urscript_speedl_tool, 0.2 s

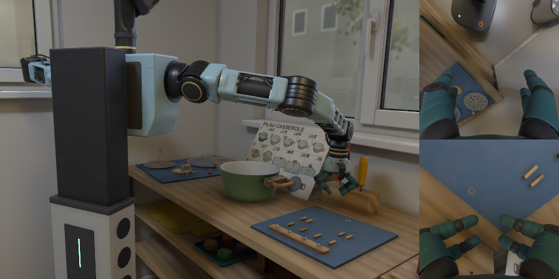R 426 367 1104, -1 100 0, -98 -1 17, 28, tips 19 -22 109, 19 22 109, -19 22 109, -19 -22 109. L -388 157 1448, 0 100 -1, -99 0 13, 112, tips 19 66 131, 19 -66 131, -19 -66 131, -19 66 131. Base. Camera 446, 0 16 99, 100 -1 0

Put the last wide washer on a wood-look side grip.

speedl(in_tool([0.064, -0.103, 0.092, 0.01, 0.02, 0.35]), a=5) # right
rq_move(192) # right
set_thumb([0.000, 0.000, 0.000]) # right
set_index([0.000, 0.000, 0.000]) # right
set_middle([0.000, 0.000, 0.000]) # right
set_ring([0.000, 0.000, 0.000]) # right
speedl(in_tool([0.000, -0.002, 0.000, 0.00, 0.00, 0.00]), a=5) # left
rq_move(0) # left
set_thumb([0.000, 0.000, 0.000]) # left
set_index([0.000, 0.000, 0.000]) # left
set_middle([0.000, 0.000, 0.000]) # left
set_ring([0.000, 0.000, 0.000]) # left
set_base([0.000, 0.000, 0.00])
